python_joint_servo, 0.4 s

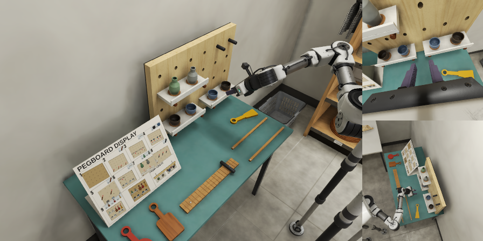R joints 77 103 -88 132 56 -72 -98, 740 -105 1028, 68 -20 -71, -29 -96 0, 32. Torso joints 664. Base. Camera 481 894 1801, 34 -63 -70, -88 -48 1
arm.servo_j([1.336, 1.792, -1.539, 2.307, 0.970, -1.260, -1.708])
arm.gripper.move(0.032)
torso.move(0.664)
base.move(0.000, 0.000, 0.000)

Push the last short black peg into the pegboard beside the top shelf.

arm.servo_j([1.178, 1.718, -1.696, 2.456, 0.773, -1.428, -1.442])
